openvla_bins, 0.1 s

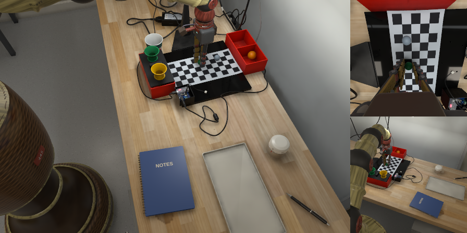R 105 -230 1109, 2 56 83, 31 79 -53, 23. Base. Camera 836, -1 -55 -83

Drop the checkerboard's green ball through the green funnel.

127 125 124 130 128 128 33 128 128 128
